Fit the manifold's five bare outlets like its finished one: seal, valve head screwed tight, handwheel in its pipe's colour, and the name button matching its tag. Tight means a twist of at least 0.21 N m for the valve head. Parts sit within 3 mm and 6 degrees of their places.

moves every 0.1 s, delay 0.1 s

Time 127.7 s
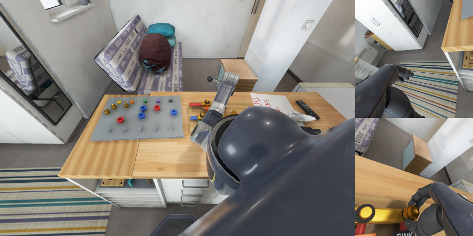C548 R572640418499600500562501579023t515528624i524566625m506566625r491540558l479540553e525612330 L373621242500600500570500429096t515512623i521394624m504394625r487393622l472396602e414605157 E455548

R501499500500553499500t502509498i499495499m500496499l500501499
R501499499500552500500t502512497m500495498
R501498499500539499500t502513497i499494499r500501499l500501499
R502498499499523499500l500501499
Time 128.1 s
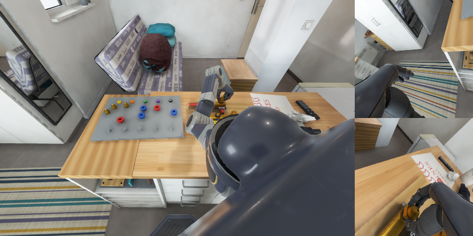C548 R572640418499600501599501514023t515528624i524566625m506566625r490541557l478541551e524600339 L373621242500600500570500429096t515512623i521394624m504394625r487393622l472396602e415605157 E455548

R502498499499511500500t502512498r500502499
R501498498500504500500t503511498i499495499m499496499
R501498498t503509498i499496499m500497499
Rt502507498i500497499m500498500
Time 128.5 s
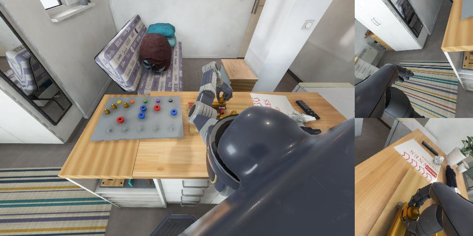C548 R572640417500600501600500499023t515528625i524566625m506566625r490543556l478542551e525597341 L373621242500600500570500429096t515512623i521394624m504394625r487393622l472396602e415605157 E455548

Rt501505499i500498499m500499500l500500501
R501498499500495500500t500502500i500499500
R501499499500488500500t499500500i500501500m500500499l500500499
R501499499500473500500t500499500i500502500m500502500l500500499
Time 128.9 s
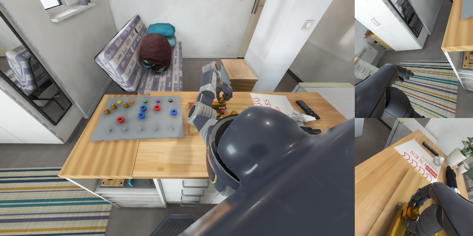C548 R572640418500600500600500505025t515526625i524566625m506566625r490543556l478542551e524600339 L373621242500600500570500429096t515512623i521394624m504394625r487393622l472396602e415605157 E455548

R500500499500456500500t500498500i500504500m500504500
R500500498500448500500t500497499i500505500m500505500
R500499498500447500500t500496499m500503500r500498503l500500501
R501499499500448500500t500497500m500502500r500499503l501498505
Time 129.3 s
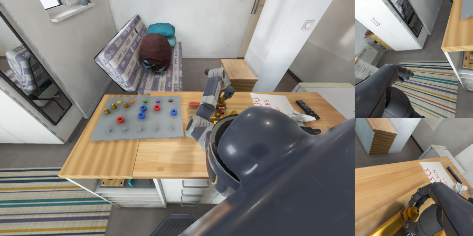C548 R572640418500600499576500565032t515523624i524571625m506570625r490543556l478542550e524612330 L373621242500600500570500429096t515512623i521394624m504394625r487393622l472396602e415605157 E455548

R501500499500448500500t500499500r500498507l501498504
R500500499500447501500r500500504l501498506
R500500499501446501500t500502500i500499500r500499506l501499505
R500500500501445501500t500505500i500495500m500496501r500499504l501500505
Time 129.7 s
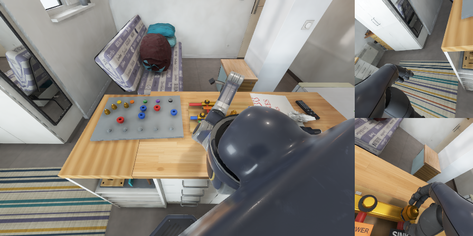C548 R572640417501600499506501600035t515522624i524572625m506572625r490541562l478539556e535611331 L373621242500600500570500429096t515512623i521394624m504394625r487393622l472396602e414605157 E455548

R500499500500445501500
R500498499500456502500t500505500i500495500m500496500l500500501
R500498498500473502500i499499499m500499499
R499499498500490501500t500508498i499497499m500497498r500500498l500500498
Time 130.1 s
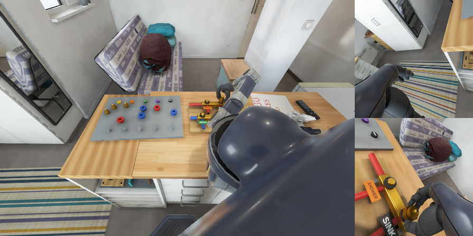C548 R572640418500600500439500580026t516526625i524567625m506567625r490540566l479539560e549598337 L373621242500600500570500429096t515512623i521394624m504394625r487393622l472396602e414605157 E455548

R500499498500505500500t500514496i499494498m500495498r500500497l501500497
R499499499500522500500
R499499499500539500500t501513496i499492498m500494498r500500497l501500497e466530486
R499498499501550500500t502514496m500494498r500500497
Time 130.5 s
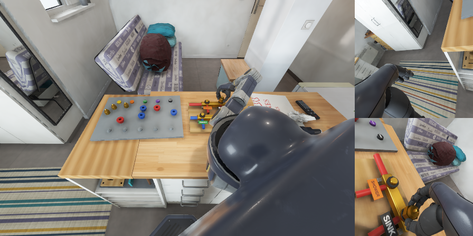C548 R572640418500600499455501589023t514528624i524566625m506566624r490540563l479539557e541606334 L373621242500600500570500429096t515512623i521394624m504394625r487393622l472396602e414605157 E455548

R500498499501554500500t503515496i499492498m500493498l500500498
R500498499500555500500r500500497l500500498
R500498499500554500500l500501498
R501499499500553500500r500501497l500501498
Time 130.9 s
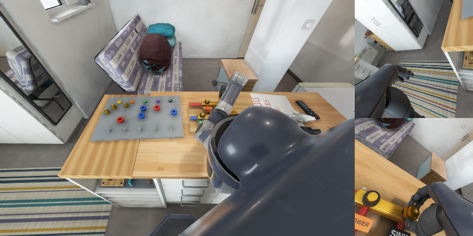C548 R572640417499600499534501594023t514529624i524566625m506566625r490540560l479539554e528613329 L373621242500600500570500429096t515512623i521394624m504394625r487393622l472396602e414605157 E455548

R501499500500553499500
R500498500500553499500t503513496i498493498m500494498l500501498
R501499500500552499500t502513497i498494499r500501499
R501499500500547499500t502512497m500495498
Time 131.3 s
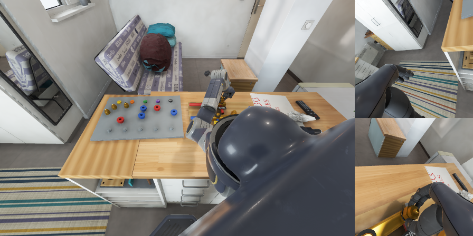C548 R572640418499600500591501542023t515528624i524566625m506566625r490541557l478541552e523606335 L373621242500600500570500429096t515512623i521394624m504394625r487393622l472396602e415605157 E455548

R501498499500533499500t503512497r499501499l500501499
R501498499500517499500t502508498i500496499m500497499
R502498499500501500500t501502500i500499500m500499500r500499500l500500501
R501498499500485501500t500499500i500501500m500501500r501499501l500499501
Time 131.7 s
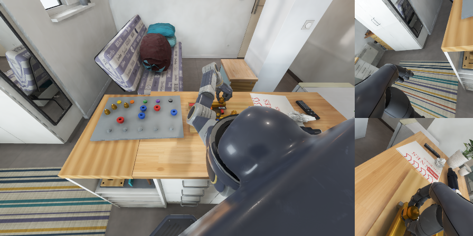C548 R572640418500600500600500502024t514527624i524566625m506566625r490542556l478542551e524599340 L373621242500600500570500429096t515512623i521394624m504394625r487393622l472396602e415605157 E455548

R500499499500466501500t500498500i500503500m500503500
R500500499500452500500t499498500i500504500m500504500
R501499498500447499500t499498500i500504500
R501499498500447500500t500497500i500502500m500502500r500500502l501500501
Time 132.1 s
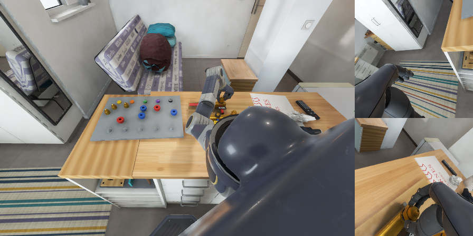C548 R572640418500600500583501555030t515525624i524569625m506569625r491541557l478541552e523610331 L373621242500600500570500429096t515512623i521394624m504394625r487393622l472396602e415605157 E455548

R501499498500448500500i500501500m500502500r499500504l500500503
R501500499501448500500i500501500r499499504l500499503
R501501499500447501500r499500506
R500500499500446501500t500505500i500496500m500497501r500500505l501499505
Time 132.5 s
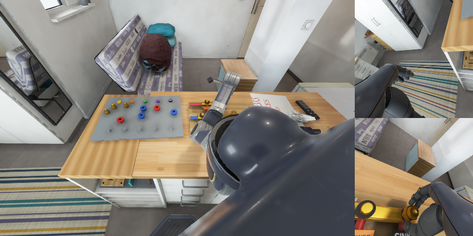C548 R572640418501600499518500598034t515522624i524571625m506572625r490540561l478540555e532612331 L373621242500600500570500429096t515512623i521394624m504394625r487393622l472396602e414605157 E455548

R500499500500445501500m500496500
R501499499500447501500i500495500m500496500r500500502
R501498498501462502500i500499500m500499500
R500498498500480502500t501507498i499498499m500498499r500500499l500500499
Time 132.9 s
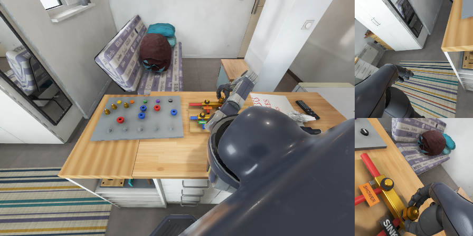C548 R572640418501600500443501583027t515526625i524567626m506568625r490540566l479539559e547599337 L373621242500600500570500429096t515512623i521394624m504394625r487393622l472396602e414605157 E455548

R499499498500497501500t501513496i499494498m500495498r500500497l500500497
R499499498500511500500t501513496
R499499499500529500500t501513496i499492498m500494498r500500497l501501497e473524491
R500499499500545500500t502515496m499493498r500500497
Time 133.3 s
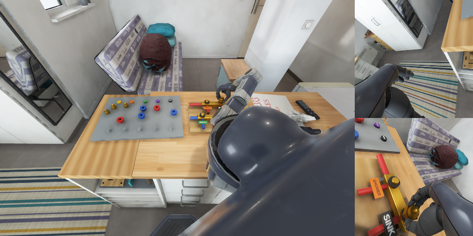C548 R572640418500600500446500584024t514528624i524567625m506567624r490540563l479540557e543603336 L373621242500600500570500429096t515512623i521394624m504394625r487393622l472396602e414605157 E455548

R500498499500552500500l501501498
R500498499500554500500r500500497l500500498
R500499499500554500500m500494498l500500498
R500499499500553499500
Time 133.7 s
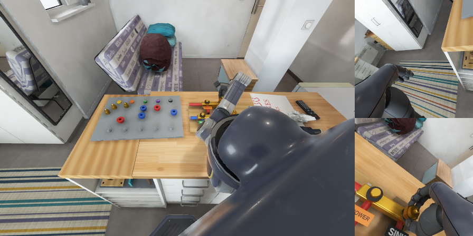C548 R572640417499600500522501598023t514529624i524566625m506566624r490540560l479540554e529613329 L373621242500600500570500429096t515512623i521394624m504394625r487393622l472396602e414605157 E455548

R501499500500553499500i499492498r500501497l500501498
R501499500500553499500
R501499499500553499500
R501499500500552500500
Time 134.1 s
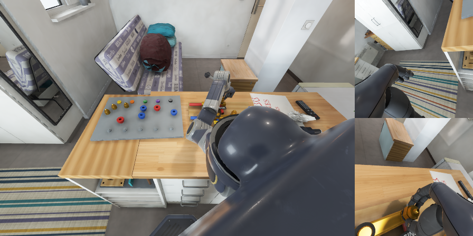C548 R572640418499600500585500552023t514529624i524566625m506566624r490541557l478541552e522608334 L373621242500600500570500429096t515512623i521394624m504394625r487393622l472396602e415605157 E455548

R501498500500542499500r500501499l500500499
R502498499499526499500t503514496i499493498
Rt502507498i499497499m500497499
R502498498500496500500t501500500i500501500m500501500r500499501l500500501
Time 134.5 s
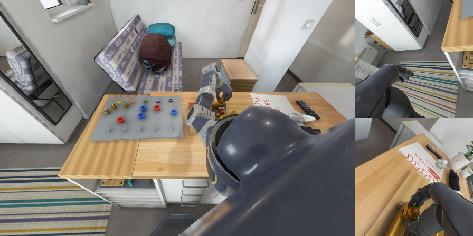C548 R572640418500600500600500502023t513528624i524566625m506566624r490542556l478541551e524598341 L373621242500600500570500429096t515512623i521394624m504394625r487393622l472396602e415605157 E455548

R501498498500478500500t500499500i500502500m500502500
R501499499500460500500t500498500i500503500m500503500
R501499499500450500500t499498500i500504500m500504500
R501499498500448500500i500502500m500502500
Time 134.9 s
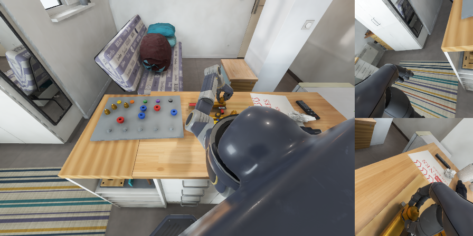C548 R572640418500600500590500543028t514525624i524568625m506568624r490541557l478541552e522609332 L373621242500600500570500429096t515512623i521394624m504394625r487393622l472396602e415605157 E455548

R501499499500448500500t500498500
R501500499500448500500i500501500m500501500r500500502l500500501
R500500499500447501500t501498500r500501504l501497503
R500500499500446501500r500500505l501498504
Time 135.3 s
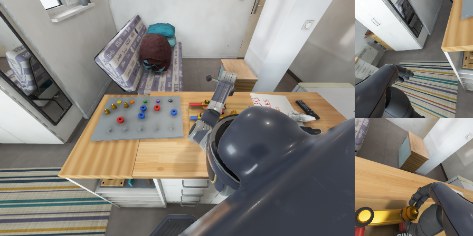C548 R572640417501600499532501595032t514523624i524570625m506571625r490541558l478541552e529612330 L373621242500600500570500429096t515512623i521394624m504394625r487393622l472396602e414605157 E455548

R500500500501445501500t501504501i500497501m500497501r500500507l501498507
R500499500501445501500
R501499499500452501500t500505500i500496500m500496500l500500503
R501498498500468502500t500504499
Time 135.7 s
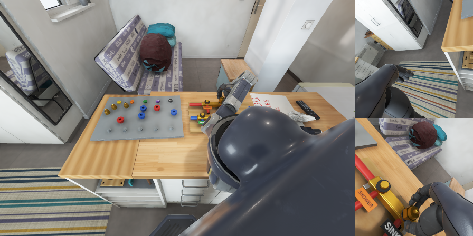C548 R572640418501600500453501588028t515526625i524568626m506568625r490541566l479539559e545601336 L373621242500600500570500429096t515512623i521394624m504394625r487393622l472396602e414605157 E455548

R500498498500483502500t500502500i500498500m500498500
R499499498500493501500t500504499i499497499
R499499498500498500500t500509498i499495499m500496499r500500498l500500498
Rt501514496i499493498m500494498r500500497l501500497
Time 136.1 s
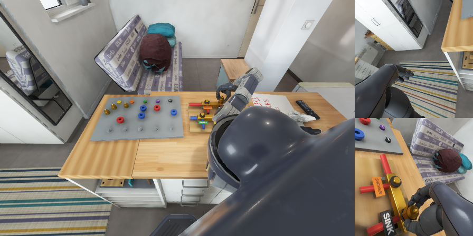C548 R572640418500600500434500575025t515527625i524567625m506567626r490541566l479539559e549597338 L373621242500600500570500429096t515512623i521394624m504394625r487393622l472396602e414605157 E455548

Rt501512497m500495498
R500498499500502500500t500510498i499494499r499500497l501501497
R500498499500508500500t500509498i499495499r499500497
R499499499500518500500t500508498m500496499l500500498
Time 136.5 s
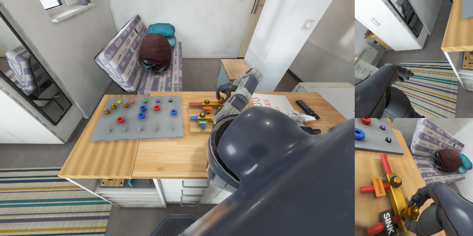C548 R572640418500600500436500577024t515528624i524567625m506566625r490541562l479539556e548598337 L373621242500600500570500429096t515512623i521394624m504394625r487393622l472396602e414605157 E455548

R500499499500535500500t501507498i500497499m500498499r500500497l500500498e469527488
R500499499500548500500t501505499i500498499m500499499l500501498
R500499499500553500500t502504499r500501499l500501499
R500499499501554499500t502506499m500497499l500501501
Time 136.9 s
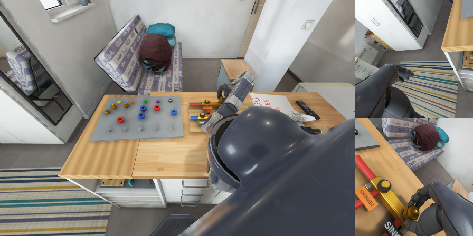C548 R572640418500600499488501599024t514527624i524566625m506567625r490541559l479540553e534610331 L373621242500600500570500429096t515512623i521394624m504394625r487393622l472396602e414605157 E455548

R500499499501553499500t503510498i499496499m500495499r500501500l500501500
R501498499500552500500t503514497i499493499m500493498r500501498l500501499
R501498500500552500500l500501498
R501499500500553499500t502511497m500494498r500501498
